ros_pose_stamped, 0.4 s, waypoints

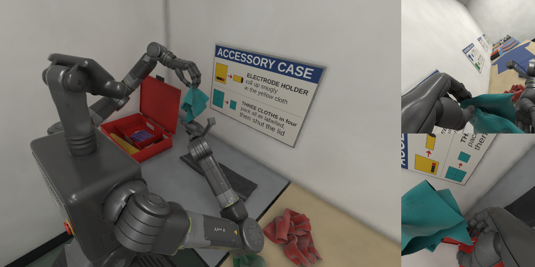R 433 58 1129, 8 99 12, 88 -2 -47, 34, tips 15 22 124, 21 72 125, 4 71 125, -13 72 121, -28 74 109. L 483 72 1271, 11 -53 -84, -18 82 -54, 0, tips 17 -44 122, 21 -58 125, 4 -59 124, -13 -55 122, -27 -57 109. Base. Camera -92 -469 1559, 64 54 -55, 67 -74 5
right_pose: {position: {x: 0.4325, y: 0.0578, z: 1.1291}, orientation: {x: -0.584, y: -0.318, z: -0.412, w: 0.623}}
right_gripper: {position: 0.0341}
right_thumb: {thumb_x: 0.0150, thumb_y: 0.0225, thumb_z: 0.1243}
right_index: {index_x: 0.0209, index_y: 0.0719, index_z: 0.1253}
right_middle: {middle_x: 0.0039, middle_y: 0.0712, middle_z: 0.1252}
right_ring: {ring_x: -0.0126, ring_y: 0.0725, ring_z: 0.1211}
right_little: {little_x: -0.0278, little_y: 0.0737, little_z: 0.1090}
left_pose: {position: {x: 0.4828, y: 0.0724, z: 1.2715}, orientation: {x: -0.103, y: 0.955, z: -0.278, w: 0.026}}
left_gripper: {position: 0.0000}
left_thumb: {thumb_x: 0.0165, thumb_y: -0.0442, thumb_z: 0.1215}
left_index: {index_x: 0.0210, index_y: -0.0585, index_z: 0.1252}
left_middle: {middle_x: 0.0044, middle_y: -0.0593, middle_z: 0.1240}
left_ring: {ring_x: -0.0126, ring_y: -0.0548, ring_z: 0.1215}
left_little: {little_x: -0.0272, little_y: -0.0570, little_z: 0.1093}
base: {forward: 0.0000, left: 0.0000, turn_left: 0.000}

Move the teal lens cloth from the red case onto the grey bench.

right_pose: {position: {x: 0.4317, y: 0.0564, z: 1.1289}, orientation: {x: -0.583, y: -0.318, z: -0.412, w: 0.624}}
right_gripper: {position: 0.0344}
right_thumb: {thumb_x: 0.0152, thumb_y: 0.0216, thumb_z: 0.1245}
right_index: {index_x: 0.0209, index_y: 0.0714, index_z: 0.1246}
right_middle: {middle_x: 0.0038, middle_y: 0.0710, middle_z: 0.1252}
right_ring: {ring_x: -0.0127, ring_y: 0.0724, ring_z: 0.1212}
right_little: {little_x: -0.0277, little_y: 0.0735, little_z: 0.1090}
left_pose: {position: {x: 0.4828, y: 0.0719, z: 1.2716}, orientation: {x: -0.103, y: 0.955, z: -0.278, w: 0.026}}
left_thumb: {thumb_x: 0.0166, thumb_y: -0.0543, thumb_z: 0.1173}
left_index: {index_x: 0.0203, index_y: -0.0478, index_z: 0.1212}
left_middle: {middle_x: 0.0038, middle_y: -0.0573, middle_z: 0.1229}
left_ring: {ring_x: -0.0126, ring_y: -0.0548, ring_z: 0.1216}
left_little: {little_x: -0.0271, little_y: -0.0570, little_z: 0.1093}
